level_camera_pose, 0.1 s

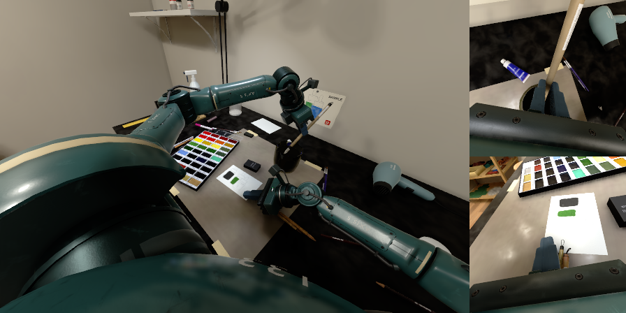R 44 459 320, -75 54 38, 46 0 89, 0. L 247 304 487, 53 84 14, 26 0 -96, 10. Base. Head 46 41. Camera 475, 0 66 75, 100 0 0
R511615330425554538546500589000 L562576372553584514526500404010 B500500500 E500500

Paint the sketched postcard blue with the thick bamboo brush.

R511616330425554538545500589000 L560581373553584514526500404000
